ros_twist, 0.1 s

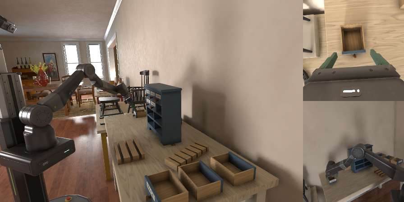R 250 752 864, 34 29 -89, 65 -76 0, 106. Base. Camera 975 -555 1252, -38 90 -21, 93 38 -4

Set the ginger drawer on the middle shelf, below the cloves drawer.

twist: {linear: {x: 0.019, y: 0.016, z: -0.096}, angular: {x: -0.02, y: 0.02, z: 0.04}}
gripper: {position: 0.106}
cmd_vel: {linear: {x: 0.000, y: 0.000}, angular: {z: 0.00}}
